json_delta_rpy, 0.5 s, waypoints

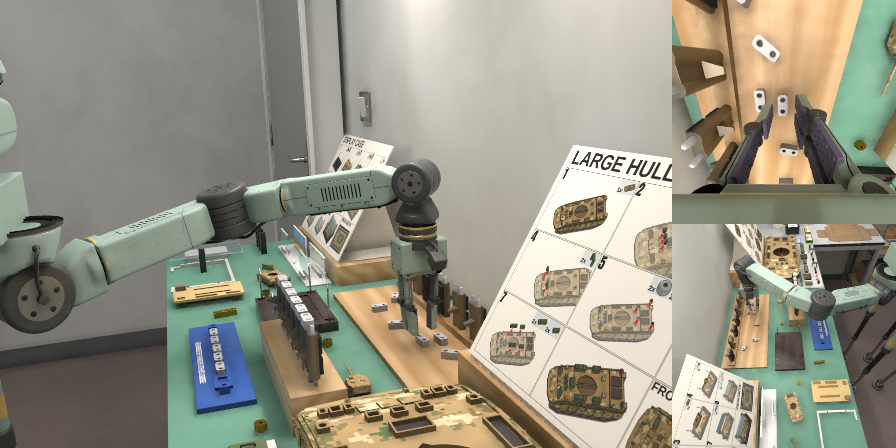R 849 -49 858, 0 0 -100, -100 -4 0, 28. Base. Camera 459 -1035 1275, 24 95 -22, 96 -26 -6

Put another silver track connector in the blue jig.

{"arm": {"position": {"x": -3.1, "y": 3.2, "z": -22.1}}, "base": {"forward": -0.1, "left": 0.1, "turn_left": 0.0}}
